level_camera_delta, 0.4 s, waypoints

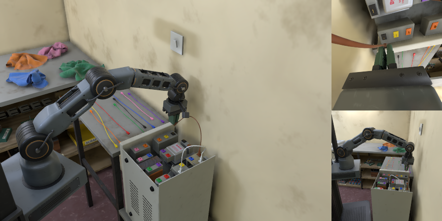R 40 837 1197, -8 100 1, -82 -6 -57, 6. Camera 968, 0 55 84, 100 -1 0

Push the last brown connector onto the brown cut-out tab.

R560520430471498473494
